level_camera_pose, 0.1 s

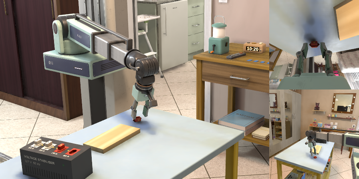R -6 643 1710, -16 94 30, -89 0 -45, 40. Base. Camera 686, -1 30 95, 100 4 0
R499661678484594530411500455040 B500500500

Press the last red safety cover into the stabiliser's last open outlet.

R498665678
